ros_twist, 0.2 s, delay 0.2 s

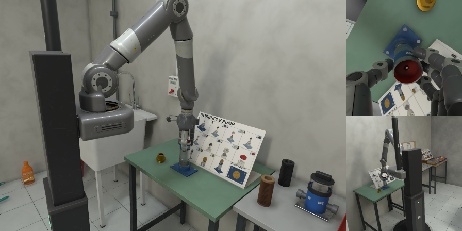R 497 42 153, 5 6 -100, 68 73 8, 50, tips 0 -33 175, 30 25 177, 0 40 178, -30 26 177. Base. Camera -174 -838 659, 53 79 -30, 84 -55 4

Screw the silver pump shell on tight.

twist: {linear: {x: -0.002, y: 0.008, z: 0.000}, angular: {x: 0.01, y: 0.00, z: -2.14}}
gripper: {position: 0.035}
thumb: {thumb_x: 0.000, thumb_y: 0.000, thumb_z: 0.000}
index: {index_x: 0.000, index_y: 0.000, index_z: 0.000}
middle: {middle_x: 0.000, middle_y: 0.000, middle_z: 0.000}
ring: {ring_x: 0.000, ring_y: 0.000, ring_z: 0.000}
cmd_vel: {linear: {x: 0.000, y: 0.000}, angular: {z: 0.00}}
